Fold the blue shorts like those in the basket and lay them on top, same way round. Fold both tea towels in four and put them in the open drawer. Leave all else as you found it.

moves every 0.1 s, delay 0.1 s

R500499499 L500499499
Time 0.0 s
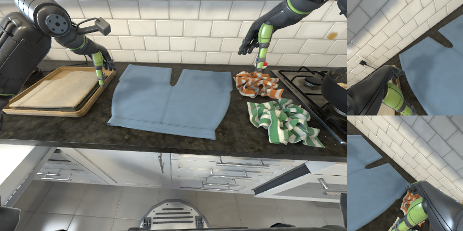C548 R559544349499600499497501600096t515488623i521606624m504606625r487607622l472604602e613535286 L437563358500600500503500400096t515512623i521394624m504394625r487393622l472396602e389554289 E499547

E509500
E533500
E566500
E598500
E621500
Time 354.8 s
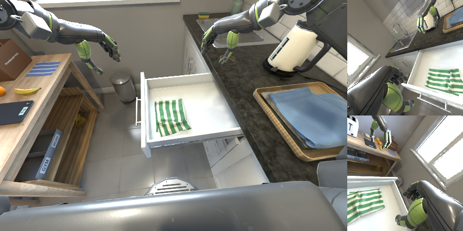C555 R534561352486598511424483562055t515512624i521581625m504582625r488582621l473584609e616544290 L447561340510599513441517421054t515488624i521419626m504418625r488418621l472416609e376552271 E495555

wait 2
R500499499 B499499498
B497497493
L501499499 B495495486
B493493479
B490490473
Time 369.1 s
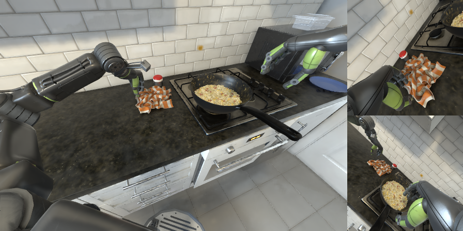C545 R573546331491598515449483584055t515512624i521581625m504582625r488582621l473584609e626541250 L460586371500600503490503401030t515475624i521431625m504430625r488430622l472428609e394559306 E515545

L505507495500487500500
L505507495499488500500
L505507495499489500500
L505507496500490500500
L504507496500490500500
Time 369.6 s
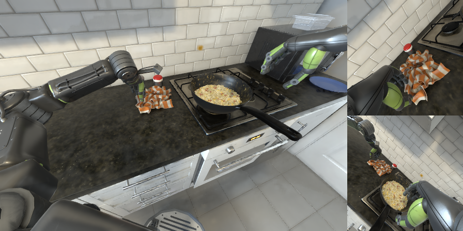C545 R573546331491598515449483584055t515512624i521581625m504582625r488582621l473584609e626541250 L463591369500600502514502401030t515475624i521431625m504430625r488430622l472428609e399560310 E515545

L503506496499491500500
L502503498499494500500
hold
hold
hold
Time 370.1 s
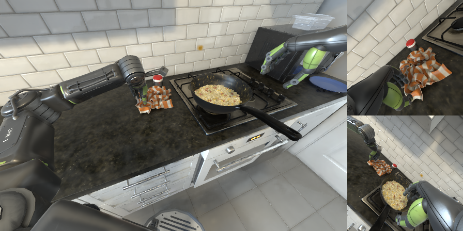C545 R573546331491598515449483584055t515512624i521581625m504582625r488582621l473584609e626541250 L465594368500600501527501404030t515475624i521431625m504430625r488430622l472428609e402562312 E515545

hold
hold
L499499499
hold
L499499499
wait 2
L500502498t500501500r500502500l500502500
L500507498t500495500i500502500m500501500
L499510499t500498500m500502500
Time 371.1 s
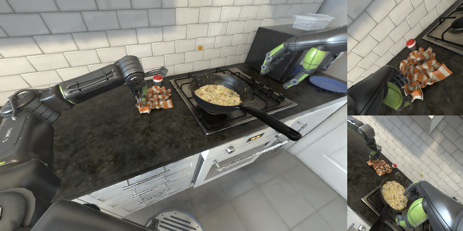C545 R573546331491598515449483584055t515512624i521581625m504582625r488582621l473584609e626541250 L464594368500600501527501404030t515476624i521431625m504430625r488430622l472428609e402562312 E515545

L499511499t500493499i500504499
L500512499t500501500i500499500m500500501
L500512499t500495499i500502499m500501499
L499513499t500503501i500499501m500501500
L499514499
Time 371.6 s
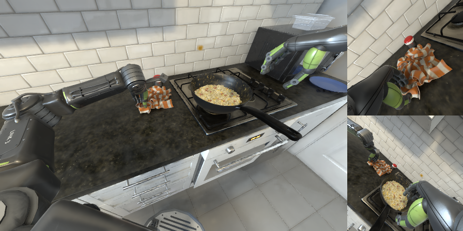C545 R573546331491598515449483584055t515512624i521581625m504582625r488582621l473584609e626541250 L464601368500600501527501404023t515471623i521433625m504432625r488432622l472430609e401565311 E515545

L500513499
L500511499e498500499
L500509499e498499499
L499507499e499502499
L499504499e501503500
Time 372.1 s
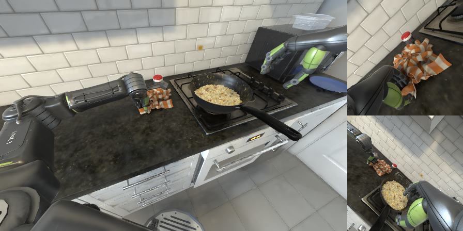C545 R573546331491598515449483584055t515512624i521581625m504582625r488582621l473584609e626541250 L464608368500600501527501404025t515474624i521433626m504433625r488432622l472430609e401566311 E515545

hold
L500499499
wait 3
Lt500495500i500506500m500505500r500505500l500505500
hold
Lt500495500i500506500m500505500r500505500l500506500
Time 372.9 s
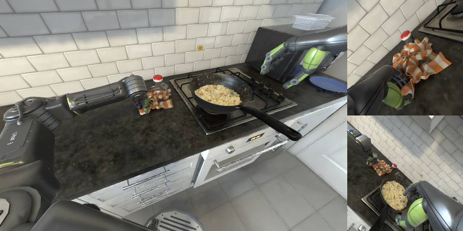C545 R573546331491598515449483584055t515512624i521581625m504582625r488582621l473584609e626541250 L464609368500600501527501404020t515471624i521436626m504435626r488434622l472432609e401567311 E515545

Lt500496500i500506500m500505500r500505500l500506500
Lt500496500i500506500m500505500r500505500l500506500
Lt500496500i500507500m500506500r500505500l501506500
Lt500495500i500507500m500506500r500505500l501506500
Lt500495500i500507499m500506500r500505500l500506500
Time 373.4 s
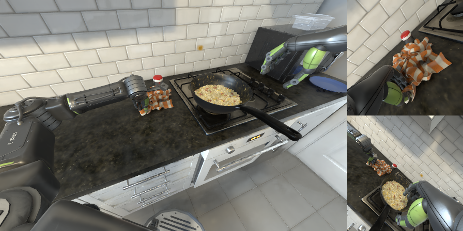C545 R573546331491598515449483584055t515512624i521581625m504582625r488582621l473584609e626541250 L464609368500600501527501404007t515466625i521444626m504443626r488441622l472441610e401567311 E515545

Lt500494500i500508498m500506500r500505500l500506500
Lt500493499m500506499r500505500l500506500
Lt500494499i500504499m500502499r500508500
Lt501480493i499511496m500505497
Lt503468486i498518492m501509495
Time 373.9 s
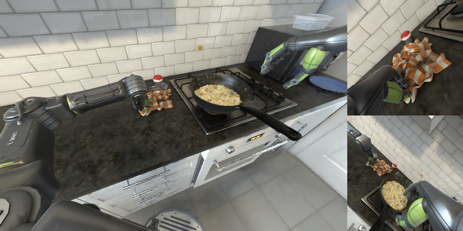C545 R573546331491598515449483584055t515512624i521581625m504582625r488582621l473584609e626541250 L464609368500600501527501404001t515465626i521448626m504449626r488449622l472450610e401567311 E515545

Lt504460480i497523489m501511494
hold
hold
hold
hold
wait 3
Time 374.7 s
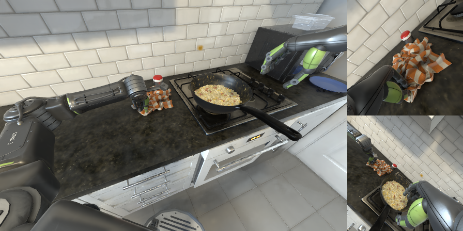C545 R573546331491598515449483584055t515512624i521581625m504582625r488582621l473584609e626541250 L464609368500600501527501404000t515464625i521449626m502449626r488452622l472450610e401567311 E515545

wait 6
L499494497501501500500
L499489495501503500500
L499486494501504500500
L498485493502504500500
L497484492502504501500
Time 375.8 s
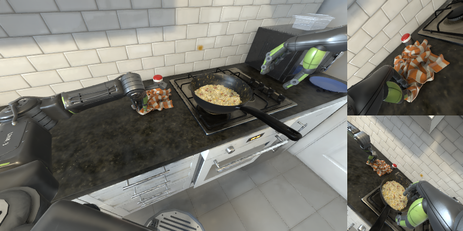C545 R573546331491598515449483584055t515512624i521581625m504582625r488582621l473584609e626541250 L464605366500600503522503403000t515464625i521449626m502449626r488453622l472450610e399566310 E515545

L497484491501504501500
L497483490501505500500
L495482490502507500500
L494483489502508500500
L493484488502508500500
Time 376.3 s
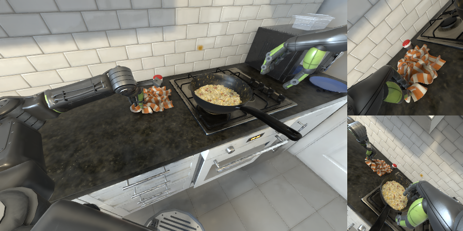C545 R573546331491598515449483584055t515512624i521581625m504582625r488582621l473584609e626541250 L462596361499600506512506401000t515464625i521449626m502449626r488453622l472450610e395562306 E515545

L493485488501508500500
L493486489501507500500
L493487490502507500500
L492488490501506500500
L493490490501505500500
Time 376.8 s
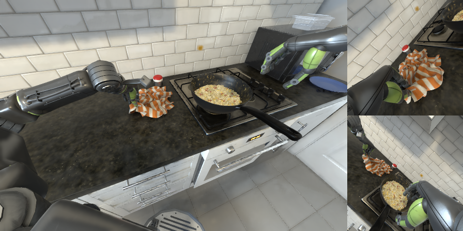C545 R573546331491598515449483584055t515512624i521581625m504582625r488582621l473584609e626541250 L458589356500600509498509400000t515464625i521449626m502449626r488453622l472450610e388560299 E515545

L494491491501505500500
L497494494
L499498497500501500500
hold
hold
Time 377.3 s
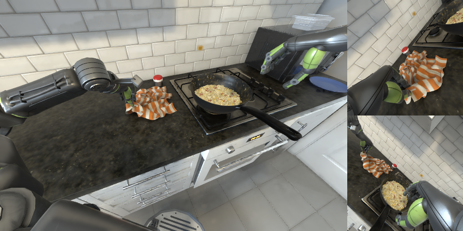C545 R573546332491598515449483584055t515512624i521581625m504582625r488582621l473584609e626541250 L456586353501599510492510401000t515464625i522449626m502449626r488453622l472450610e384558295 E515545

hold
hold
hold
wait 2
B499501503
B495505512
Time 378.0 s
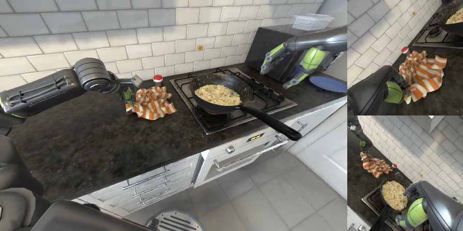C545 R573546332491598515449483584055t515512624i521581625m504582625r488582621l473584609e626541250 L456586353501599510492510401000t515464625i522449626m502449626r488453622l472450610e384558295 E515545

B489511525
B482516539
B477520550
B473524560
B470526566
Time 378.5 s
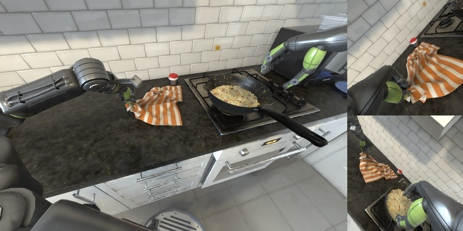C546 R573546331491598515449483584055t515512624i521581625m504582625r488582621l473584609e625541249 L455586352500600510492510401000t515464625i522449626m502449626r488453622l472450610e383558293 E515545

L500499500 B467527571
B466528573
Lt505461480 B466529574
B468527570
B470525565
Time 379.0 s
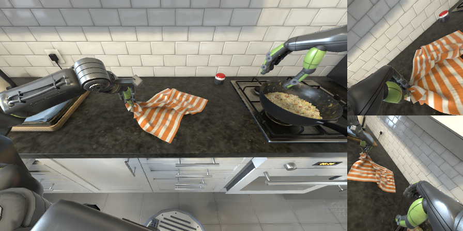C545 R573546331491598515449483584055t515512624i521581625m504582625r488582621l473584609e626541250 L456586353501599510492510401000t515464625i522449626m502449626r488453622l472450610e384558294 E515545

B475522557
B479519548
B484514535
B490509522
B496504510
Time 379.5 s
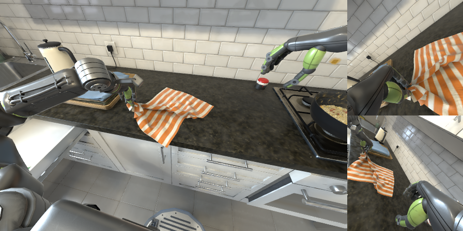C545 R574546332491599515449483584055t515512624i521581625m504582625r488582621l473584609e627541251 L456586353501599510492510401000t515464625i522449626m502449626r488453622l472450610e385558294 E515545

hold
hold
hold
hold
hold
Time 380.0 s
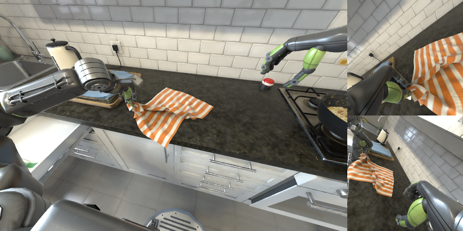C545 R573547332491598515449483584055t515512624i521581625m504582625r488582621l473584609e626541250 L456586353501600510492510401000t515464625i522449626m502449626r488453622l472450610e384558294 E515545

hold
hold
hold
E493500
E474500
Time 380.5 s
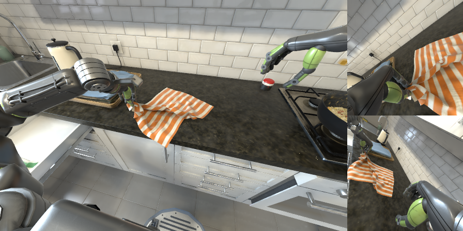C545 R573546332491598515449483584055t515512624i521581625m504582625r488582621l473584609e626541250 L456586353501599510492510401000t515464625i522449626m502449626r488453622l472450610e384558295 E515545

E451500
E440500
E451500
hold
hold
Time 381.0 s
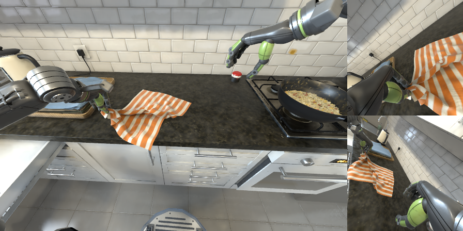C545 R549546345488598512432483571055t515512624i521581625m504582625r488582621l473584609e619541277 L430586340499599510514510401000t515464625i522449626m502449626r488453622l472450610e373558268 E502545

hold
hold
hold
hold
R489501496500498500500 L500498499500502500500
R478504493500496499500 L500498499501505500500
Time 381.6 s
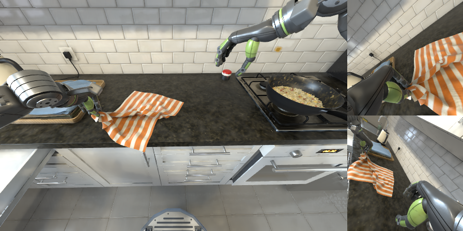C545 R544546347487598512429483568055t515512624i521581625m504582625r488582621l473584609e616541282 L425586337498599510518510402000t515464625i522449626m502449626r488453622l472450610e371558262 E500545

R472506493500495499500 L499498499501506500500
R472507493499495499500 L499499499501506500500
R472508493499495499500 L500499499501506500500
R471509492500494499500 L500498499500507500500
R470511491500494499500 L500498499500507500500
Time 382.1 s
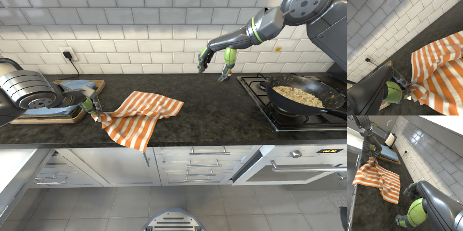C545 R529551343488599510422485561055t515512624i521581625m504582625r488582621l473584609e611540288 L425586337499599511506511401000t515464625i522449626m502449626r488453622l472450610e370558259 E500545

R468512491499494499500e486499513 L500498499501508500500
R466514491499493499500e483497514 L500499499501509500500
R465515491499493499500 L499499499501509500500
R464517491499493499500 L500498499501509500500
R465518490499492499500 L500498499501509500500
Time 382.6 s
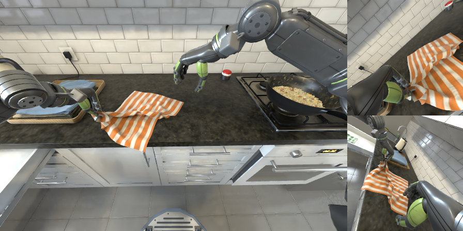C545 R510559339490599506415488551055t515512624i521581625m504582625r488582621l473584609e602540296 L425586338501599512490512401000t515464625i522449626m502449626r488453622l472450610e369558255 E500545

R466520490499492499500 L500499500501509499500
R466521490499492499500 L500499500501510500500
R467521490500492499500 L500498499501511500500
R468521491500492499500e475505513 L500498499501512500500
R470522491499492498500 L500499499501513500500
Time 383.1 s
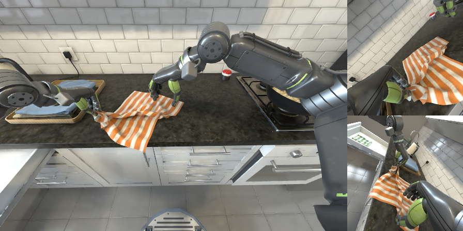C545 R491571334492600503407491537055t515512624i521581625m504582625r488582621l473584609e589544305 L424585338504599513471514405000t515464625i522449626m502449626r488453622l472450610e368558251 E500545

R472523491500493498500 L500499499501514499500
R474524492500493498500 L500499499501515499500
R476524492500493498500 L499499500501515499500
R478523492500493499500 L499499500501513500500
R480522493500494499500 L500499499501512500500
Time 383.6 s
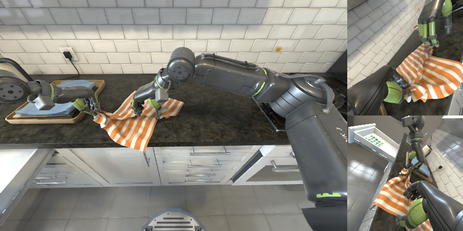C545 R476584329496600501403496524055t515512624i521581625m504582625r488582621l473584609e576548311 L424586338509599513447516417000t515463625i522449626m502449626r488453622l472450610e368558249 E500545

R482522493500494499500 L501499499501512500500
R483522494499495499500 L500500499501511500500
R484521494500495499500e482507503 L499500499500511500500
R486519494500495498500e485506502 L500499499500510500500
R493510497
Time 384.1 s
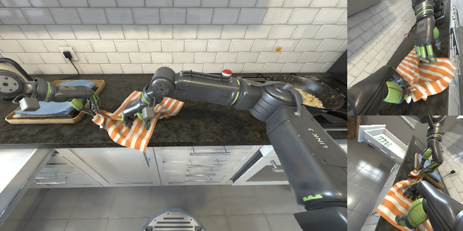C545 R465597326499600500401499513055t515512624i521581625m504582625r488582621l473584609e566554313 L423586338512599512430517430000t515463625i522449626m502449626r488453622l472450610e368558250 E500545

R499502498 L501499499500502500500
hold
hold
hold
hold
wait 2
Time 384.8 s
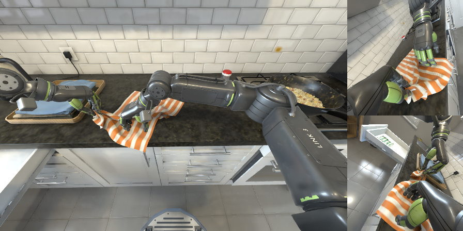C545 R464599326499600500401499512055t515512624i521581625m504582625r488582621l473584609e563555313 L423586338513599511428517433000t515463625i522449626m502449626r488453622l472450610e369559251 E500545

hold
L501498499
hold
R501501499
R501504498
R500508496500499500500
R500511496
R500512496
R500513497500499501500
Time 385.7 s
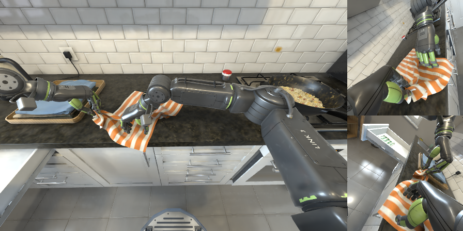C545 R464602325500600500401500511055t515512624i521581625m504582625r488582621l473584609e563557313 L423586338513599511428517433000t515463625i522449626m502449626r488453622l472450610e369559251 E500545

R500513498
R501512499
R501511498
R501510499
R501507499
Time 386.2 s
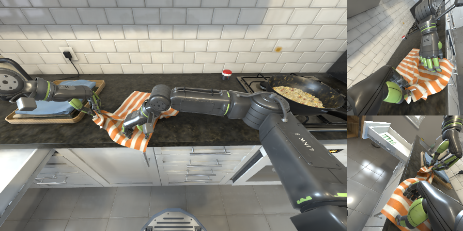C545 R464610324499600500401499510055t515512624i521581625m504582625r488582621l473584609e563562313 L423586338513599511428517433000t515463625i522449626m502449626r488453622l472450610e369559251 E500545

hold
hold
hold
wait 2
Rt500506500i500495500m500495500r500495500l500494500
hold
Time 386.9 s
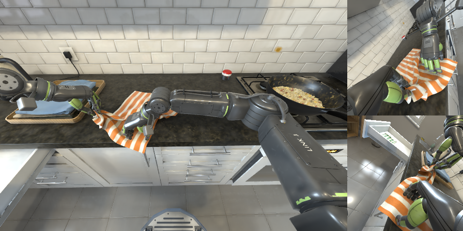C545 R464611324499600500401499510053t515512624i521580625m504581625r488581621l473582609e563563313 L423586338513599511428517433000t515463625i522449626m502449626r488453622l472450610e369559251 E500545

Ri500495500m500495500r500495500l500494500
Rt500505500i500495500m500495500r500495500l500494500
Ri500495500m500495500l500494500
Rt500504500i500495500m500495500r500496500l500494500
Rt500505500i500495500m500495500r500496500l500495500
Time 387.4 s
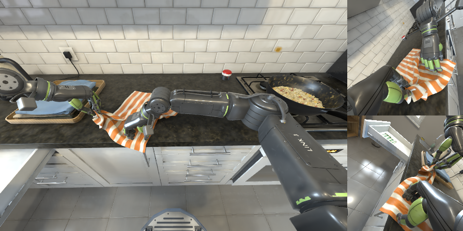C545 R464611324499600500401499510041t515516624i521573625m504573625r488574621l473573609e563563313 L423586338513599511428517433000t515463625i522449626m502449626r488453622l472450610e368559252 E500545

Ri500495500m500495500r500496500l500495500
Rt500505500i500495500m500495500r500496500l500495500
Rt500505500i500495500m500495500r500496500l500495500
Rt501506500i500495500m500495500r500496500l500495500
Rt501506500i500495500m500495500r500496500l500495500
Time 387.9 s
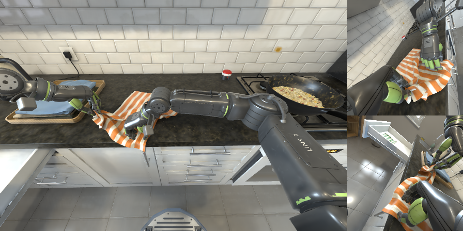C545 R464611324499600500401499510029t514521625i521565626m504565625r488567621l472565609e563563313 L423586338513599511428517433000t515463625i522449626m502449626r488453622l472450610e368559251 E500545

Rt501506500i500494500m500495500r500496500l500495500
Rt500507500i500494500m500495500r500496500l500495500
Rt500507500i500494500m500495500r500496500l500495500
Rt500508500i500494500m500495500r500496500l500495500
Rt500507500i500494500m500495500r500496500l500495500
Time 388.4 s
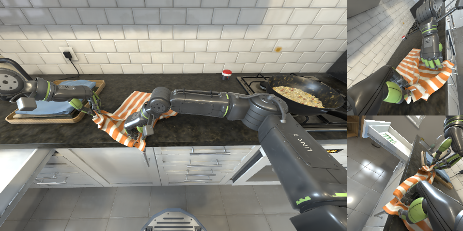C545 R463611324499600500401499510014t515528625i521557626m504557625r488561621l472557609e563563313 L423586338513599511428517433000t515463625i522449626m502449626r488453622l472450610e368559251 E500545

Rt501507499i500493499m500495500r500496500l500495500
Rt501508500i500493499m500495500r500496500l501495500
Rt501507500i500494499m500494500r500496500
Rt500502499m500494499r500496500
Rt501513497i500493498m500496498r500491500l500499500
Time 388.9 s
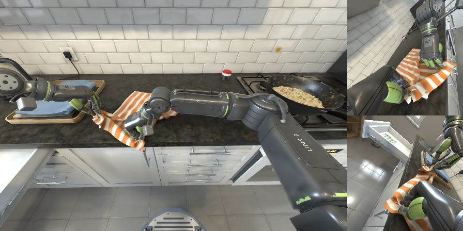C545 R463611325499600500401499510003t514533626i521550626m504552627r488555621l473550609e563563313 L423586338513599511428517433000t515463625i522449626m502449626r488453622l472450610e368559252 E500545

Rt503527490i499487495m501493496
Rt505539483i497481491m501490494
Rt505539480i496481490m501490494
Rt505536482
Rm500491495
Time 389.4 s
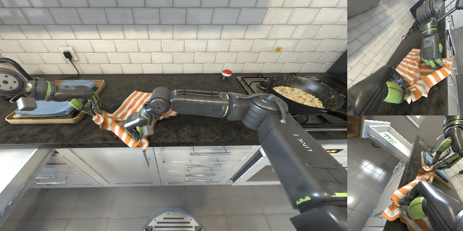C545 R463611324499600500401499510000t514538624i522548625m506549625r488547621l472549609e563563313 L423586338513599511428517433000t515463625i522449626m502449626r488453622l472450610e368559251 E500545

hold
hold
Ri497480490
hold
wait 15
R502496499
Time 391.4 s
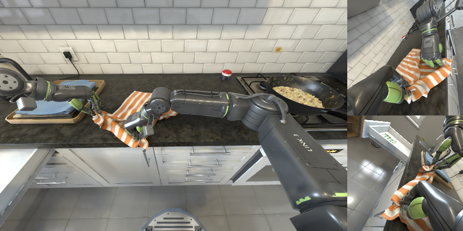C545 R463611324499600500401499510000t513539624i522548625m502549625r488547621l472549609e563563313 L423586338513599511428517433000t515463625i522449626m502449626r488453622l472450610e369559251 E500545

R502491500
R502487501500501500500
R502484501501502501500
R503483501501503502500e504490500
R504482501500504502500e504489500
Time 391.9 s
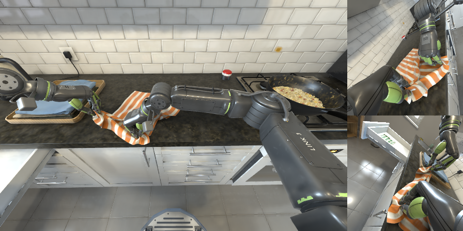C545 R464607325498600500401498511000t513540624i522548625m502549625r488547621l472549609e564561313 L423586338513599511428517433000t515463625i522449626m502449626r488453622l472450610e369559251 E500545

R505482503500504502500e506489500
R506483503501505503500e507493500
R507483503501505503500e507495499
R507485503500505502500e506495499
R506488502500505502500e505493499
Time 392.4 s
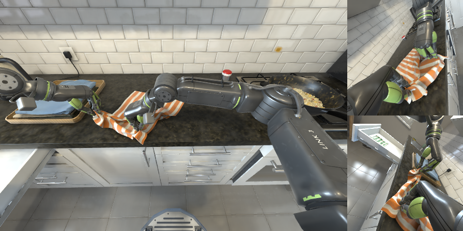C545 R466598327494600502402494520000t513540624i522548625m502549625r488547621l472549609e568556313 L423586338513598512428517433000t515463625i522449626m502449626r488453622l472450610e369559251 E500545

R506490502500504502500
R504493501
hold
R501499499
hold
